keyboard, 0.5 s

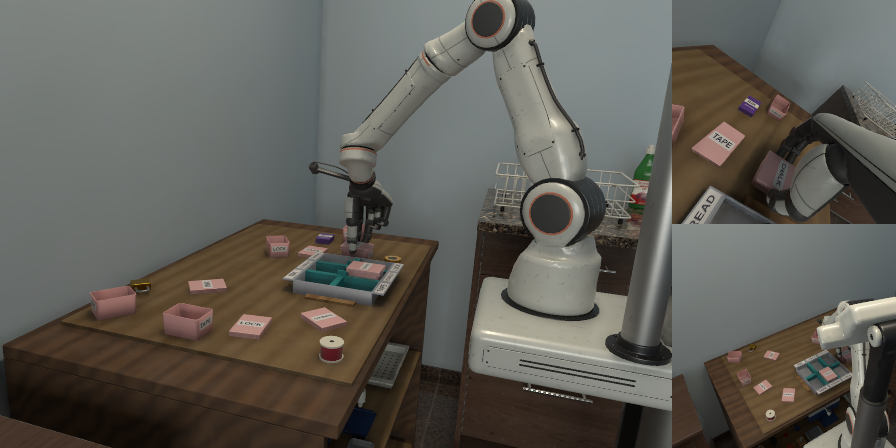R 74 397 1375, -3 100 0, 33 1 94, 54, tips 20 27 177, 34 102 178, 9 103 177, -14 60 81, -31 59 73. Base. Camera 459, 1 25 97, 100 -4 0

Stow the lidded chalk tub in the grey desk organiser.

> d1 f15 x16 thumb 3 18 -7 index -1 -9 -3 middle -1 -8 -3 ring 0 1 -2 little -1 1 -1
